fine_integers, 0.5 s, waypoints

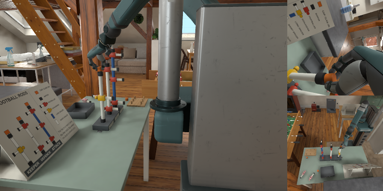R 491 538 333, 50 -3 -86, 7 100 0, 16, tips 15 29 124, 21 60 125, 4 60 125. Base. Camera -554 165 504, 95 13 -28, 13 -99 0
49125,53829,33259,924,26143,-236,1568,1476,2943,12384,2146,6047,12535,410,5976,12503,0,0,0

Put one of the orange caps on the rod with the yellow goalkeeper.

49138,53803,32552,919,26147,-233,44,2081,6352,10886,1985,3639,11431,497,4753,11895,2,0,5
